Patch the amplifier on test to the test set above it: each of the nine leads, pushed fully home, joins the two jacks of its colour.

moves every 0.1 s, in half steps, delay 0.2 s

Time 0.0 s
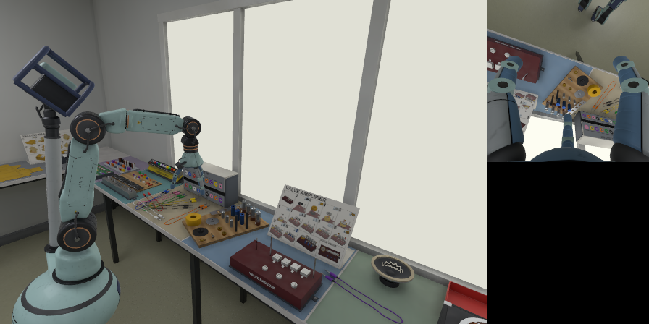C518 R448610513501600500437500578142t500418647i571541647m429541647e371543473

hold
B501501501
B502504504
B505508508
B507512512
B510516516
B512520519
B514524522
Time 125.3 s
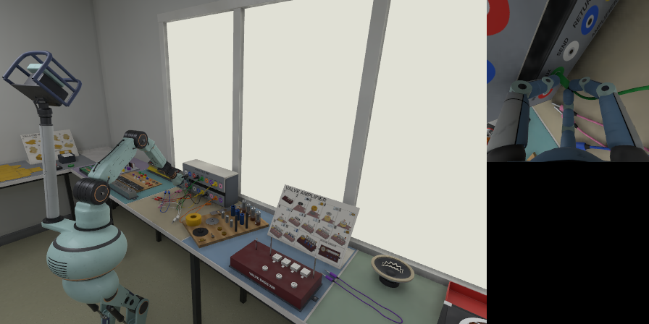C518 R398698706548576544453565440011t500477646i509502642m492502641e349588622

Rm514499493
Ri485500493
hold
Rt500504500i508509505m491508505
Ri510510506m487511506
Rt500504500i511512506m486512507
R498498498t500504499i506505502m492505503
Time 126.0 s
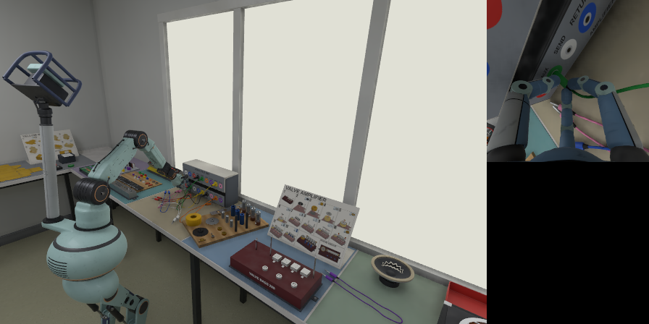C518 R398698706548576545454565440018t500478647i514507645m488507645e349588622

R496492494t500504499i500500499m499500500
R488478486i498498499m502498499
R480462478i498498499m503498499
R468446470t500499500
R460434464498500500500
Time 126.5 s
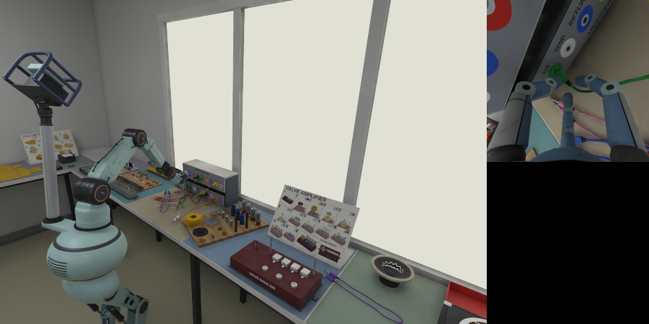C518 R396694703548576545454565440024t500482646i518511647m482511647e347583619

R452424458498496500500t500498500
R446422459498490500500
R440424467498474502500
R440436477498458504500
R448462488498444506500
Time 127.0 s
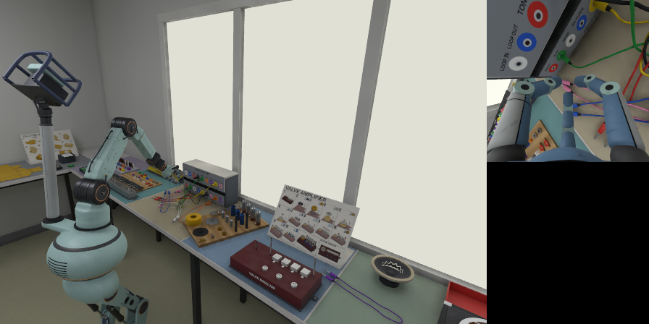C518 R380672693541576550462564433024t500480646i518511646m483510647e339565605

R460496494494434506500
R476532498494438506500
R488550500496448506500
R494560502498452506500
R498568502500452508500
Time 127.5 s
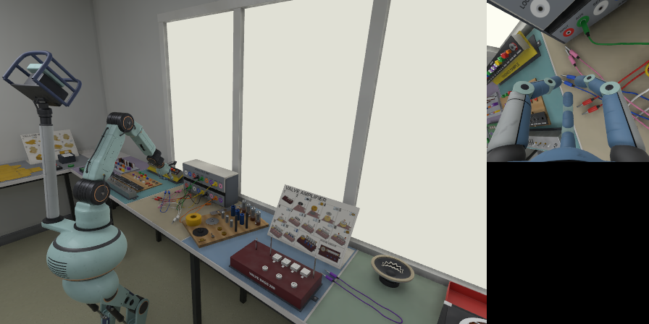C518 R371676692508580560499560420024t500480646i518510646m483510647e343562600

R500576500500450510500
R500558500502462508500
R500536498504478504500
R500516498504488502500
R498506500
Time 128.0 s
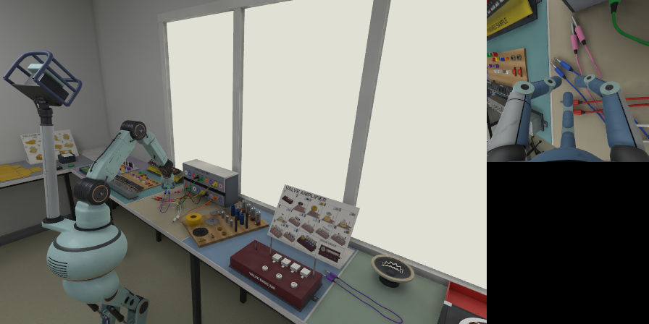C518 R370691692483579559522562425024t500480646i518510646m483510647e354573608

hold
R500502500
hold
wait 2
R498508510498498500500
R494518520498496500500
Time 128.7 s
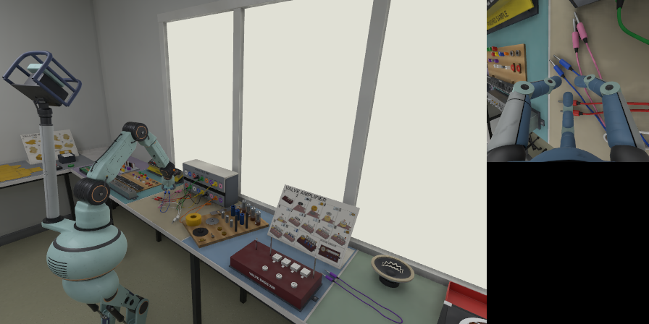C518 R370692692482578560523562425024t500480646i518510646m483510647e355574608

R490532532500496500500
R488540540500496500500
R490542538500496500500
R492538528500496500500
R494532516
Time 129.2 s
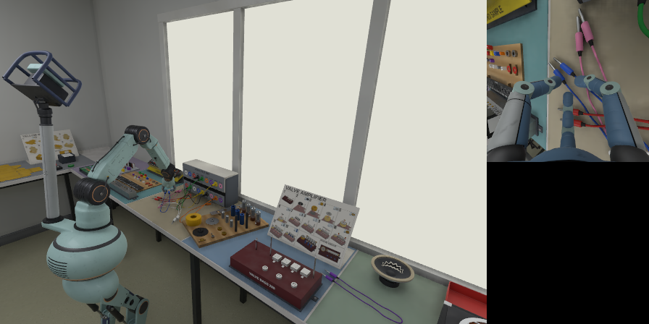C518 R368699700480579558525561425024t500480646i518510646m483510647e356583616

R496526508
R500522504
R500518500
R500514498
R500514500
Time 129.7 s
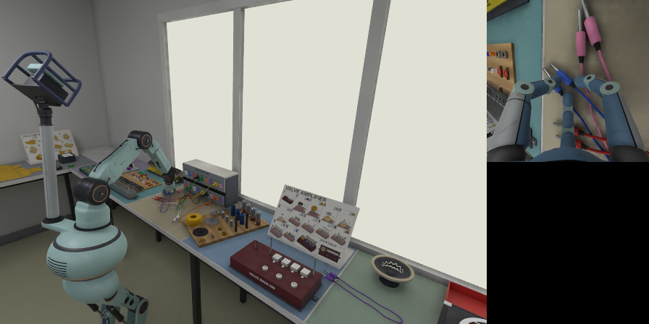C518 R367707703480579558526561426022t500480646i517509646m483508646e357589619

Ri500503502
Rm499505501
R498510502i501505503m499506502
Ri502506503m499507502
Rt500498501i499504502m502504502
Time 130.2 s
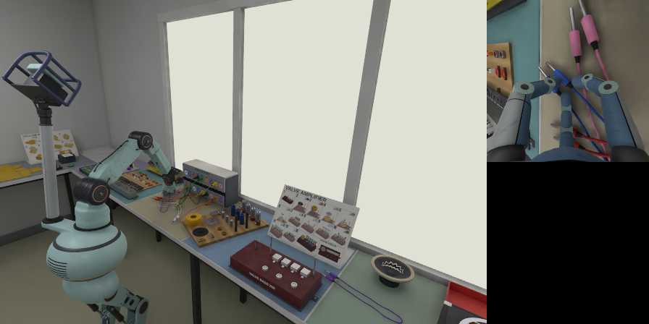C518 R367707703480579558526562426021t500480646i516506645m483506645e357589619

Rt500495500i480491490m521491490
Ri476490484
hold
Rt500499500i484497488m513497493
Ri486499492
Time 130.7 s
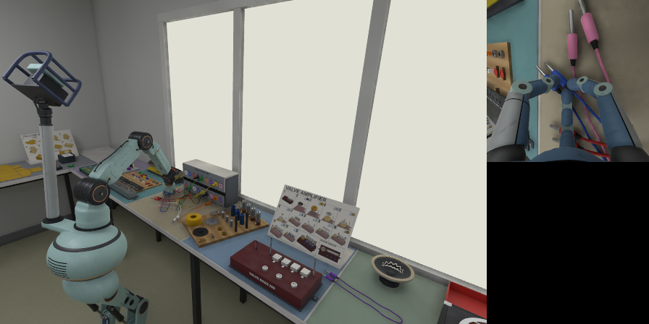C518 R367708703480579558526561425011t500475646i507499640m491500643e357590619

Rt500501500i487500493m515499493
Rt500502500
Rt500503500i487500494m515498493
Rt500503500i488500494
hold
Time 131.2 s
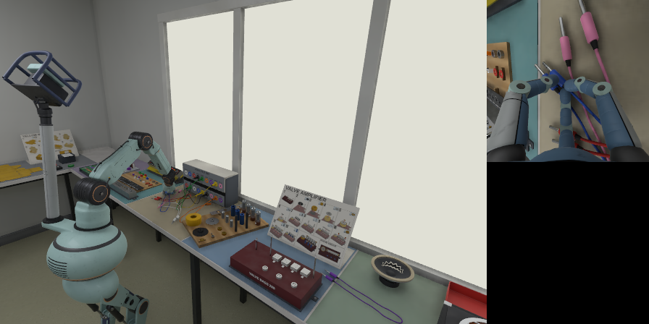C518 R367708703479579558526561426011t500476647i507499640m491501643e357590619

hold
hold
R500498500
R502492498
R506480490496506498500
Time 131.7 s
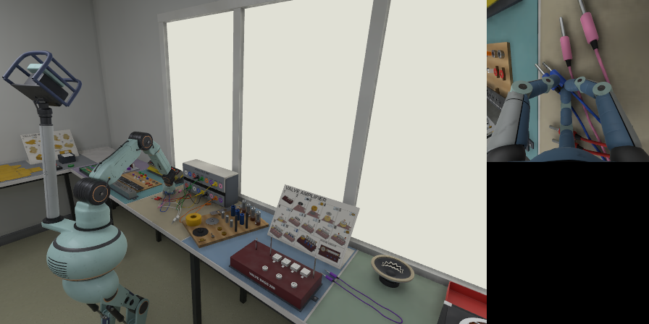C518 R367708703479579558526561426010t500477647i507499640m491501643e357590619

R510468482494514494500
R518456472490526490500
R530448462488536486500
R548446458490544482500
R566450455492552480500
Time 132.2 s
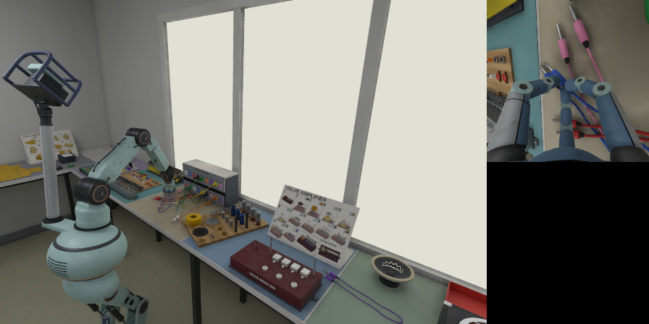C518 R370700698492583556518556419009t500478647i507499640m491501643e352579614

R582466457496556478500
R594486459498558476500
R592512465500556476500
R584526473504554476500
R566532479506546476500
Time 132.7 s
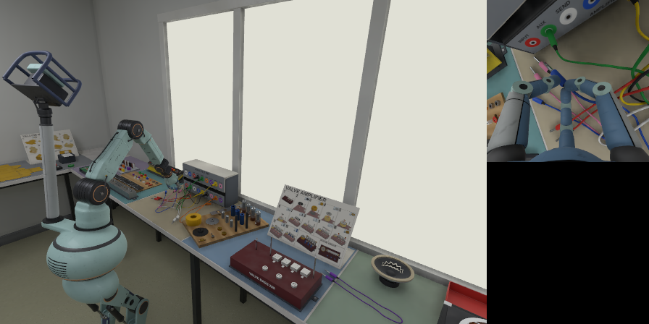C518 R392691687533583546486552416009t500478647i507499640m491501643e350573609

R550530484506538478500
R530522490506526484500
R516514494504516488500
R508506498
R502504498
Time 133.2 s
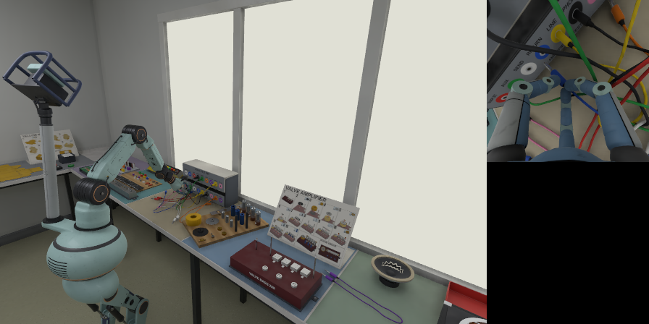C518 R407698682561572533468561427009t500478647i507499640m491501643e351581616

hold
R500502500500502500500
hold
hold
hold
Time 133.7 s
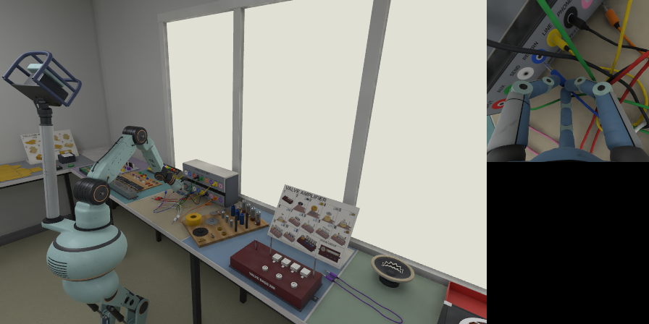C518 R407698682562571533468561428009t500478647i507499640m491501643e351582617

R504500502
R508500506498498502500
R514500512496498504500
R516498516
R514498514
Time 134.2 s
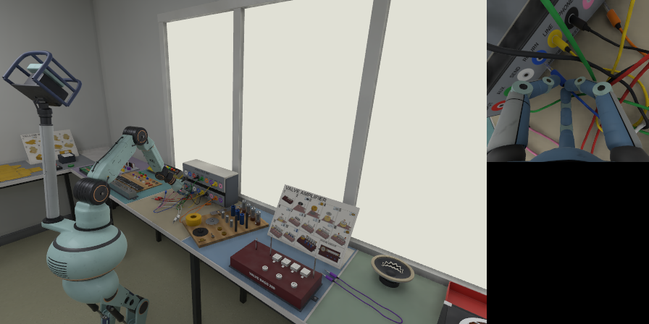C518 R409698683561573532467559426009t500478647i507499640m491501643e352582617

R510498512
R508500510
R506500508
hold
hold
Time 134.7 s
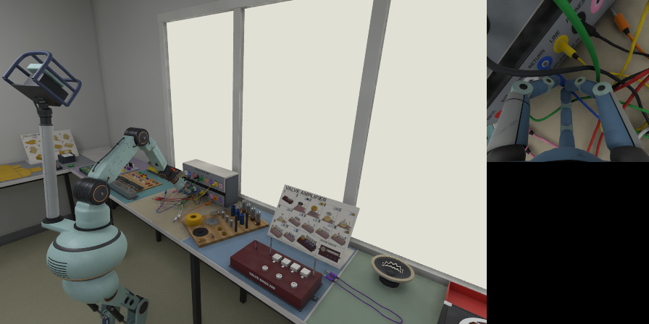C518 R411698686560573532467559426009t500478647i507499641m491501643e353584617

hold
R508498508
R516496516
R518496520
R520496524
R522498524t500497500
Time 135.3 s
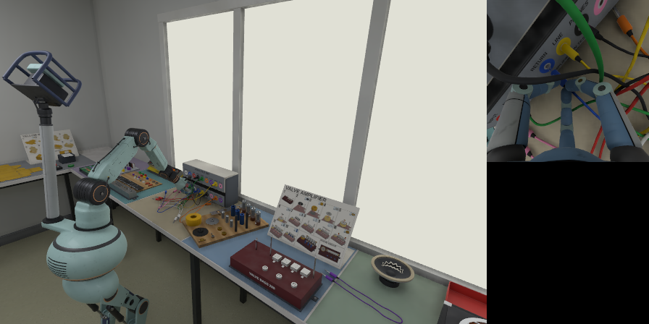C518 R413698688560573532467559426009t500478647i507501641m491503644e353585618

R524496526500498500500i488494492
R528496530i488492492
R530498530
R524500524
R514500512
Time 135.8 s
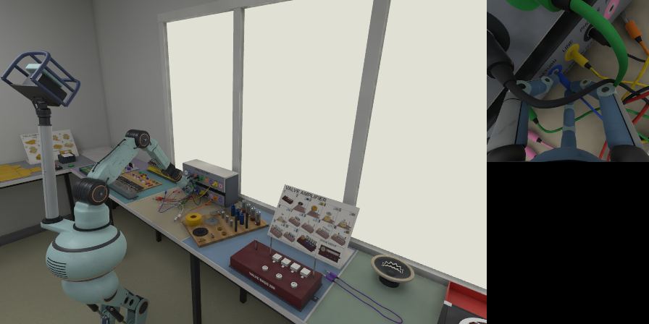C518 R416696692560574531467558425016t500475647i508508643m491509644e355588619

R504506500
R494512488
R494510488m515492492
R496506492i487497492m514498493
Ri487500493m514502494
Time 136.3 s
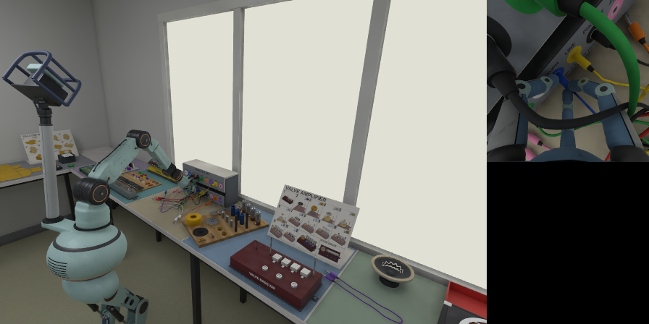C518 R416698691560574532467558426012t500475647i508502642m491501643e355587619

Ri488501494m513503495
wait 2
Rt500505500i512511506m489511504
Ri515513507m487513504
R498498494i516515507m486514504
R494490494i512510504m494506502
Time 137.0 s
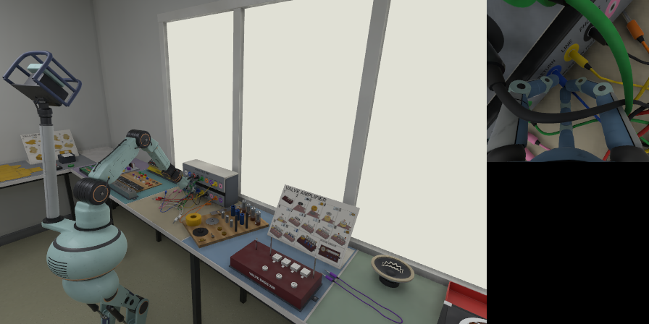C518 R415698690560573532468559426019t500478647i513507645m485507646e354587619

R486478488m501500500
R476462482i503502501m504497499
R462444476498502500500i500499500
R448432472i498497500
R440422471502500500500i496497499m501499500
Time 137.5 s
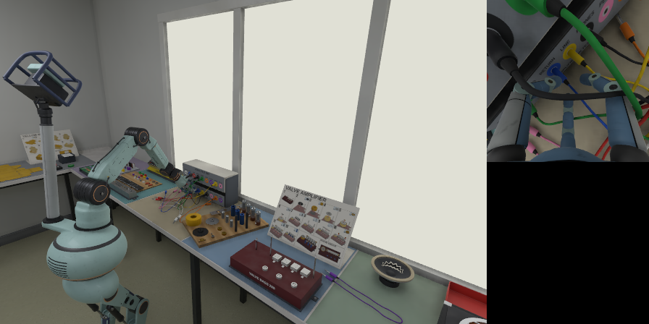C518 R410690687560574531467558426031t500480647i524516649m482511647e351579614

R444416469506502500500i495497499
R470424462510506502500i495497498
R502438454514510504500
R539458436518514506500i498498499
R569476419520520506500
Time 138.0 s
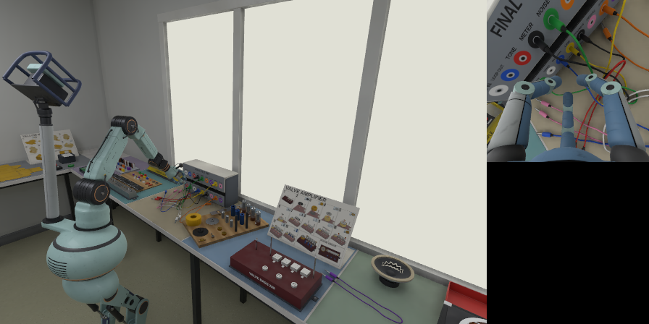C518 R400671678560572534465563430025t500480647i519512647m483510647e342561600

R587490407518526508500i499499500
R589500405516526510500
R583516413514526514500
R569534427512524516500
R548554450508518516500
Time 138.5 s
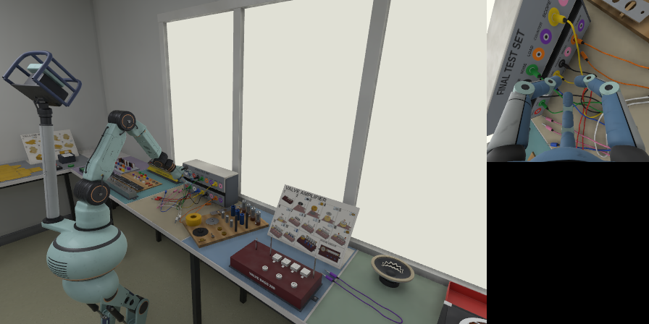C518 R420667655562571534448569451024t500480647i517510647m483510647e350556588

R528568470504514516500
R514560486502508514500
R504542496500504510500
R500522500
R500510502
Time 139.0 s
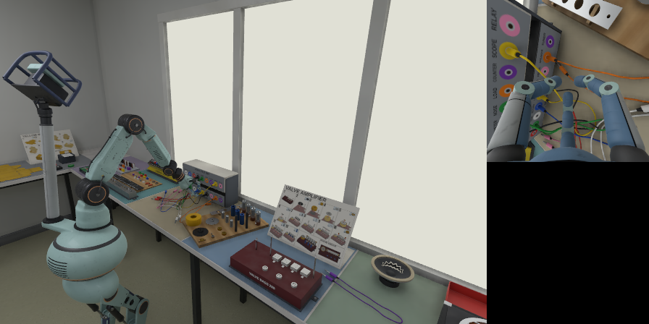C518 R429682645555578530432562462024t500480647i517510647m483510647e360563592

hold
hold
hold
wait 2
R502508506
R508518514500500502500
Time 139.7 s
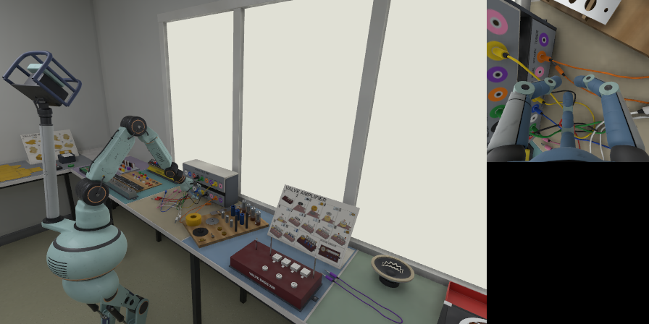C518 R429684646555578530431562462024t500480647i517510647m483510647e360563592

R514530524500502502500
R518538530
R520542534500502500500
R520540534
R516536532
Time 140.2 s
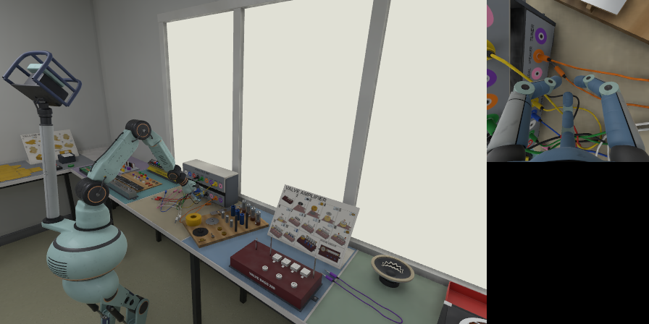C518 R433692652554579529430561463024t500480647i517510647m483510647e365571599

R514530528
R512526528
R512524526
R512524522
R510522516
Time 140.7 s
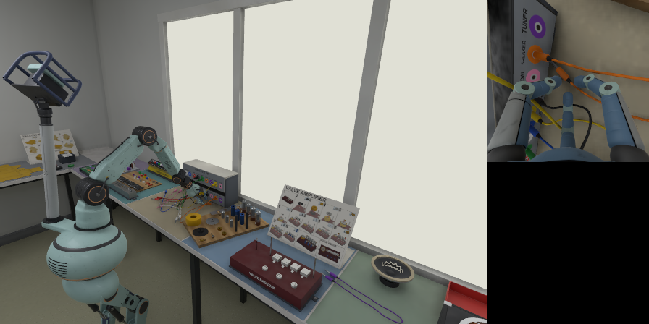C518 R437701660554579529430561463024t500480647i517510647m483510647e369580605

R510520510
R510520506
R506518502
R504516502
R502512502
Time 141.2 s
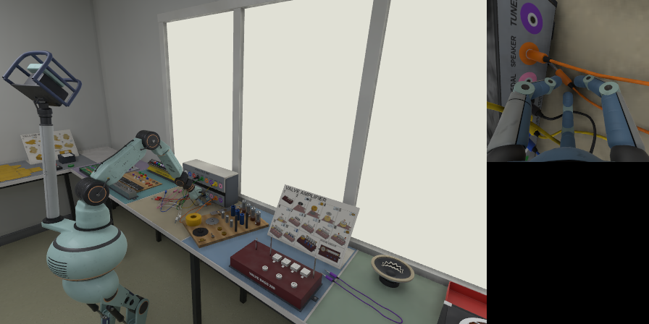C518 R440706662554579529430561463023t500480647i517510647m483510647e372586608

R502512502
Ri501503501m499503501
Ri502504501
Ri502506502m498505502
hold
R502508500t500495500i489497500m510496500
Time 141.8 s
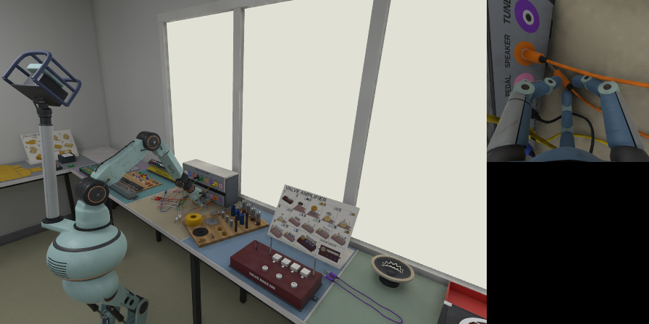C518 R440707662554579529430562463020t500480647i516507645m484507645e372587608

Ri479491490m520490490
Ri481492490m519491490
Ri489497494m513497493
Ri490500496m512500495
Ri491500496
hold
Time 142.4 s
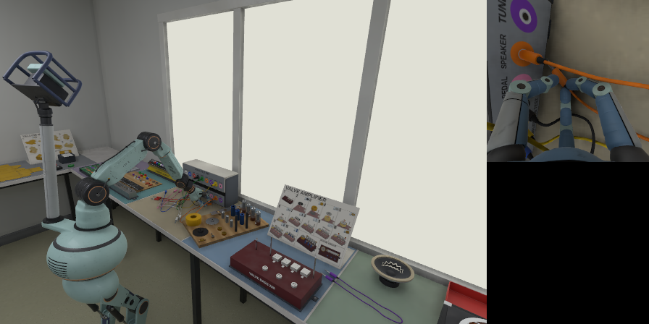C518 R440708662554579529430561463012t500475647i509502644m491501644e372588608

hold
Ri490499496
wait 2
R498498500
R496492498
R486484490498498500500
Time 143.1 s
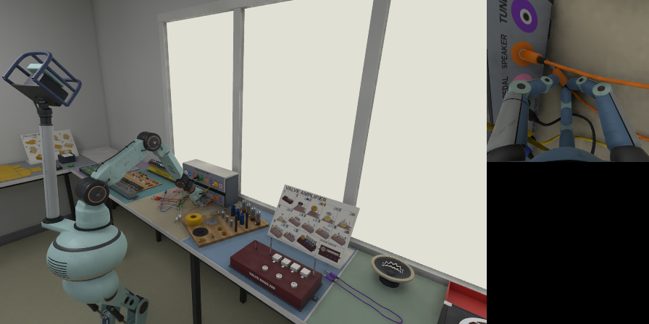C518 R440708662554579529430561463012t500475646i509502644m492501644e372587608

R474474478494496500500
R462460462490492500500
R452446452488490500500
R448428448488488498500
R448414450490486494500
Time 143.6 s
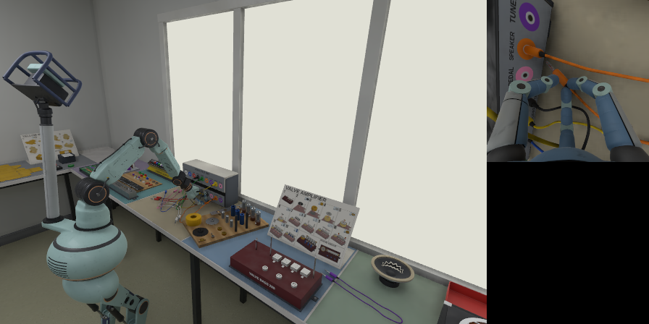C518 R432699655553581527433559456012t500475646i509502645m492502644e366576603

R456406470494484490500
R466406496496482488500
R478416524498482488500
R490436542500482488500
R502462552498482488500
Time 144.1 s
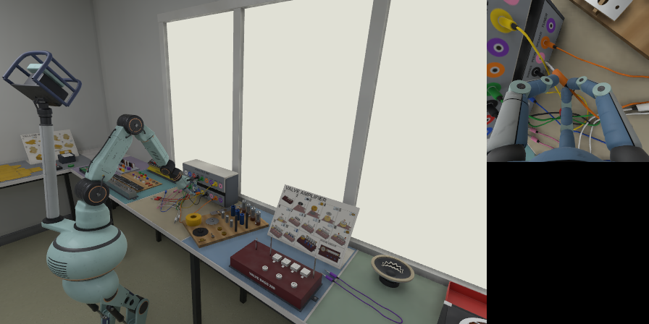C518 R421675651556577531446562443012t500475647i509502645m492502644e353558590

R510488552496484490500
R514506550494486492500
R514512542494488494500
R510512528496492496500
R506506516498496496500
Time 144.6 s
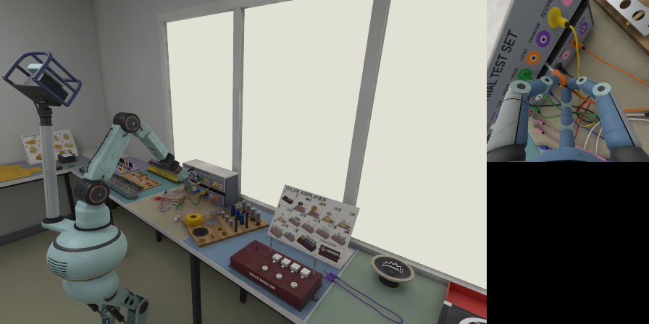C518 R423671663557574536459564435012t500475647i509502645m492502644e353561594

R504502508
hold
R500500502500498500500
R500500500
R500500500500500500500
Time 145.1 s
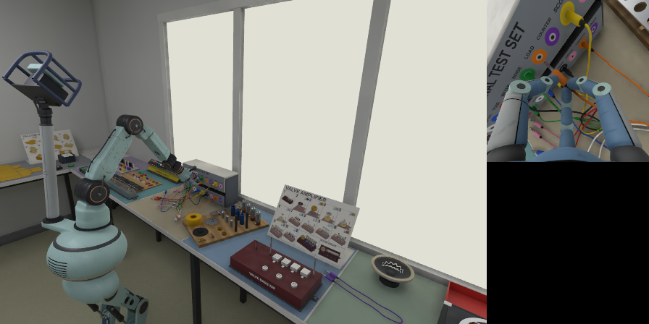C518 R424672666558573537463564432012t500475647i509502645m492502644e354563596

hold
R500500500
hold
hold
R502500504498500500500
R506498508494500498500
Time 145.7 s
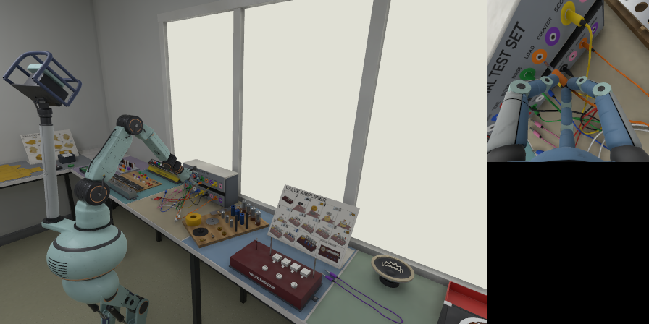C518 R424672666558573537463564432012t500475647i509502645m492502644e354563596

R512498512492500498500
R512498516490500500500
R512498516
R512498516
R510500512498500500500
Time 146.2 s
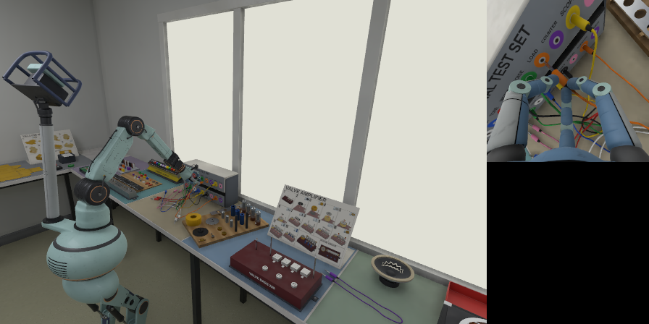C518 R427672670558575532463559428012t500475647i509502645m492502644e355565598

R506500508
hold
hold
hold
R502500500
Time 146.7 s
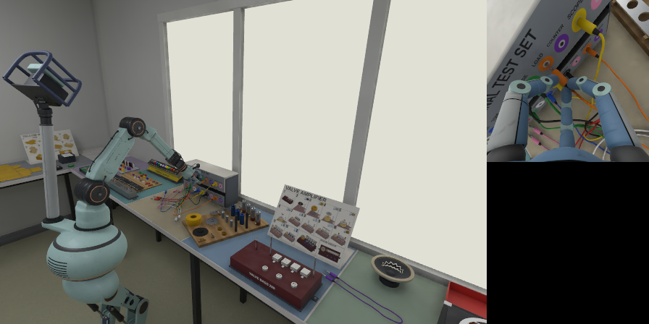C518 R429672671558575531463559428012t500475647i509502645m492502644e356566599

R506498504
R510496512
R514496518
R518498522
R520500524
R520500522
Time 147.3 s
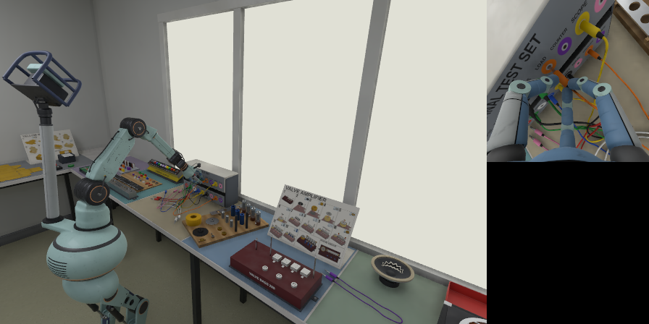C518 R431671674558575531463558428013t500475647i509504645m493504644e357568601

R524496526
R528498530
R526500530502498498500
R524502526
R510506506i490491494m511491493
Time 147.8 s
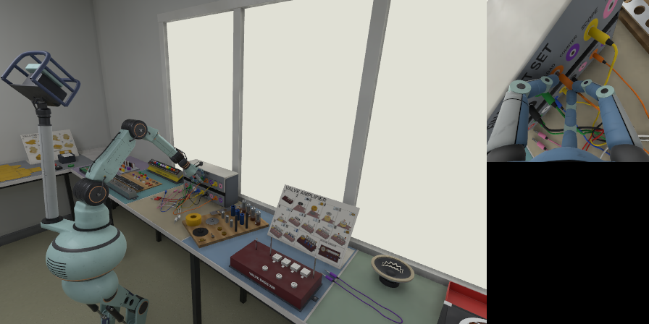C518 R433669677558576531463558428020t500475647i508512646m492512645e358571603

R498512492i490489494m512489493
R492514488
R492508490i490496495m512496494
R496504494i490501496m510501496
Rm509502497
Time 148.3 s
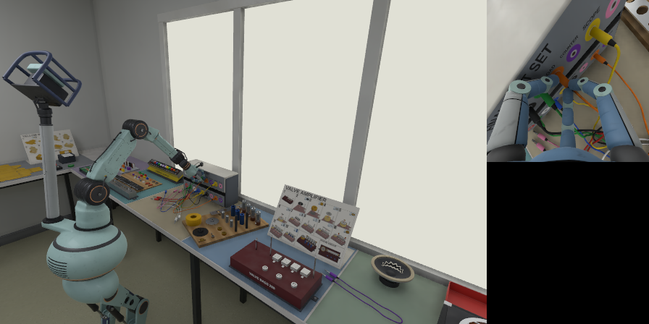C518 R433671676558575532464559428012t500475646i509503644m493503644e358569602

Ri491502497m507503498
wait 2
Rt500505500i510509502m487510503
R500500498i512511503m485511504
R498498496t500504500i513512503m484512504
R496490496i505504501m495503501
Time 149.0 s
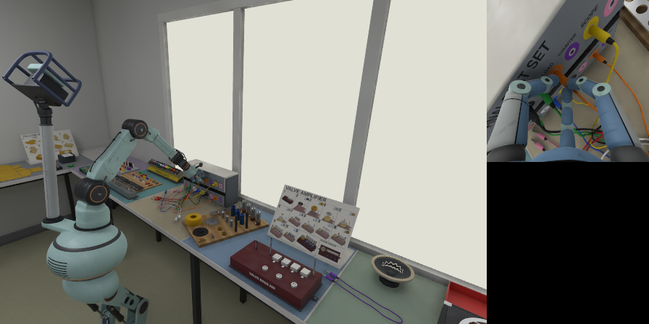C518 R432671676558575532464559428015t500478647i512505645m489506645e358569602

R492476492500502500500i499499500m501499500
R488460488502504500500m504497499
R488436486510514502500
R488414488518528504500
R488398488528544506500
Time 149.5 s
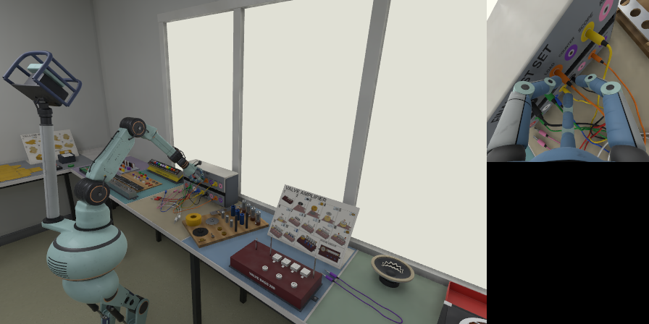C518 R431665674559574531462560430026t500480647i518511647m482511647e354564597

R486396484534556508500
R474416466532562512500
R457440444530564518500
R441468421524564520500
R429488405518566522500
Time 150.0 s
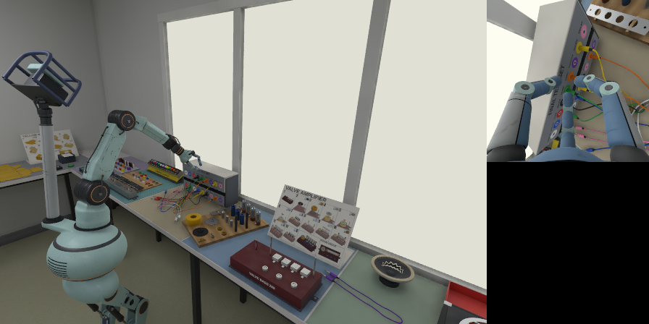C518 R424639665565573520430568479024t500480647i517511647m483510646e344553586

R427504403512564522500
R431514409508566520500
R445540427504570518500
R464568450498572516500
R484600476490574516500
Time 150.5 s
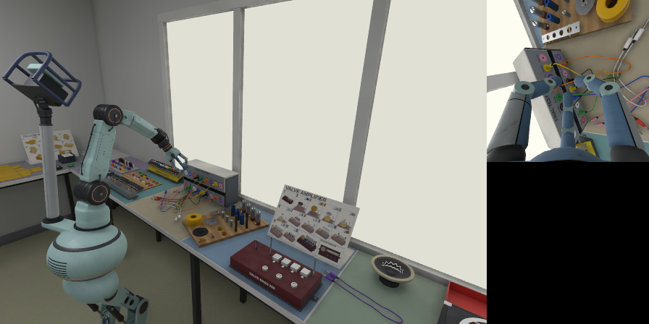C518 R406641640555583493424554535024t500480647i517511647m483510646e337548577

R496622494486576514500
R502632502484576508500
R504632502484574502500
R504626502484568498500
R502608502486558498500
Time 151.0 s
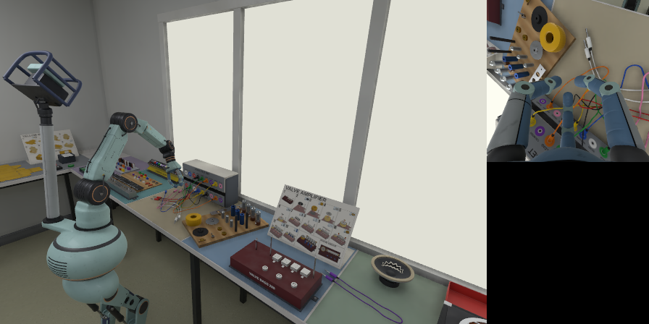C518 R403673636527584453459555573024t500480647i517511647m483510646e353569605

R502576500490542498500
R502546500494526498500
R500522500498512498500
R500510500500504498500
hold
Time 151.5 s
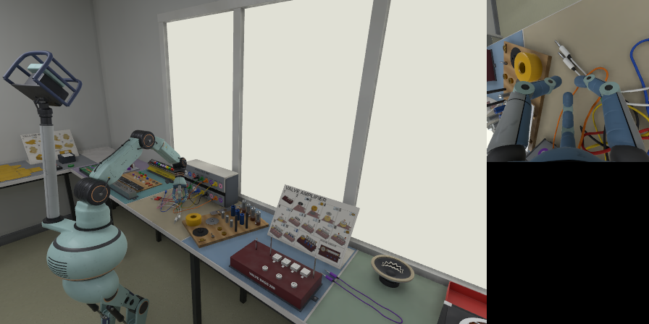C518 R403691636509579439487562578024t500480647i517511647m483510646e362589616

hold
hold
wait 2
R504508492500502500500
R506518482500504500500
R510530470500508500500
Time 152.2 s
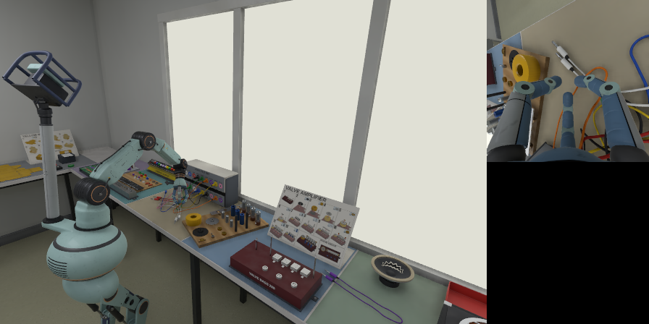C518 R403692636510579439488562578024t500480647i517511647m483510646e363589616

R514538462500510500500
R514540466500508500500
R510536474500506500500
R504530486
R502526496
